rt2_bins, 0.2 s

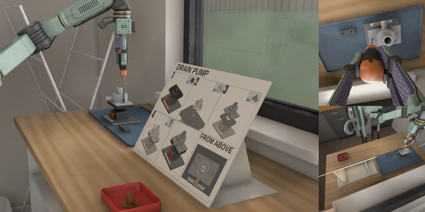R 754 -5 245, 1 1 -100, 39 92 1, 31. Base. Camera -21 -1272 403, 58 78 -22, 80 -60 0

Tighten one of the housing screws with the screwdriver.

0 128 129 130 127 129 135 255 128 128 128
